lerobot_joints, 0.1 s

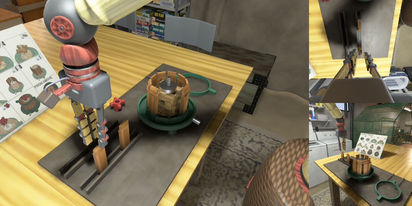R joints -36 14 25 81 0 60 118, 527 356 159, 0 0 -100, -99 -14 0, 25. Torso joints 275. Camera 196 548 558, 49 -60 -63, -76 -64 2
{"j1.pos": -35.5, "j2.pos": 13.6, "j3.pos": 24.9, "j4.pos": 81.2, "j5.pos": -0.1, "j6.pos": 60.0, "j7.pos": 117.8, "grip.pos": 19, "t1.pos": 275.5}

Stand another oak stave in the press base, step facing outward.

{"j1.pos": -35.6, "j2.pos": 13.4, "j3.pos": 25.1, "j4.pos": 81.5, "j5.pos": -0.1, "j6.pos": 59.6, "j7.pos": 117.7, "grip.pos": 19, "t1.pos": 275.5}
